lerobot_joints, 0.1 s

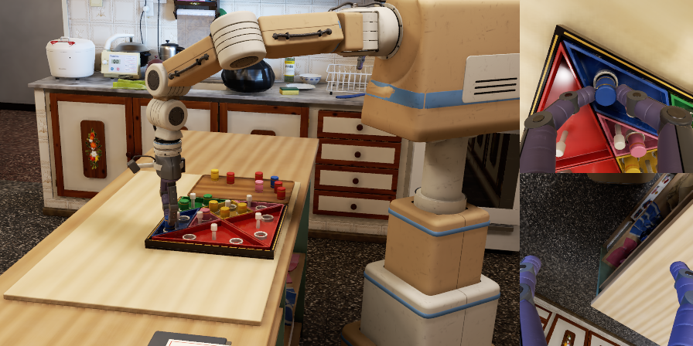R joints 125 1 -106 78 -84 36 74, 400 -89 1172, 0 0 -100, 0 100 0, 126, tips 0 -74 146, 0 74 147. L joints 82 101 -111 83 -61 5 -114, 147 664 901, 0 0 -100, 99 -12 0, 16, tips 0 16 146, 0 -17 146. Torso joints 595. Base. Camera -1087 1093 1430, 84 -45 -31, -46 -89 3
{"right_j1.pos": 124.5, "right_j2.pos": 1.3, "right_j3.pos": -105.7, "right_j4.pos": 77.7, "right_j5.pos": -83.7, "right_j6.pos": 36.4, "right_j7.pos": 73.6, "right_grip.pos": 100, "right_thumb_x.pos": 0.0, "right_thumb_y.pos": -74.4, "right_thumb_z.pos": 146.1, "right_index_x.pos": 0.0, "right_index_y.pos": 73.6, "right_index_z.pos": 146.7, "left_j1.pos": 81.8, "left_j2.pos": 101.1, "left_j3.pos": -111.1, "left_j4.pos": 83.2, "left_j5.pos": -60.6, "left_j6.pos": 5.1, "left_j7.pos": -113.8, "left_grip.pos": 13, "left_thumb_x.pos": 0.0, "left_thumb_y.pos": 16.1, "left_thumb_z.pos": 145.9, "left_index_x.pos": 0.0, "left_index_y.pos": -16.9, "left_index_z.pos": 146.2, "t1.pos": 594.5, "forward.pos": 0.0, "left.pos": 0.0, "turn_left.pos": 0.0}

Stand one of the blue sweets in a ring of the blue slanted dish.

{"right_j1.pos": 124.5, "right_j2.pos": 1.3, "right_j3.pos": -105.7, "right_j4.pos": 77.7, "right_j5.pos": -83.7, "right_j6.pos": 36.4, "right_j7.pos": 73.6, "right_grip.pos": 100, "right_thumb_x.pos": 0.0, "right_thumb_y.pos": -74.4, "right_thumb_z.pos": 146.1, "right_index_x.pos": 0.0, "right_index_y.pos": 73.6, "right_index_z.pos": 146.7, "left_j1.pos": 81.2, "left_j2.pos": 100.4, "left_j3.pos": -112.7, "left_j4.pos": 83.3, "left_j5.pos": -58.3, "left_j6.pos": 4.9, "left_j7.pos": -112.9, "left_grip.pos": 1, "left_thumb_x.pos": 0.0, "left_thumb_y.pos": 7.9, "left_thumb_z.pos": 142.4, "left_index_x.pos": 0.0, "left_index_y.pos": -3.9, "left_index_z.pos": 140.9, "t1.pos": 594.5, "forward.pos": 0.0, "left.pos": 0.0, "turn_left.pos": 0.0}
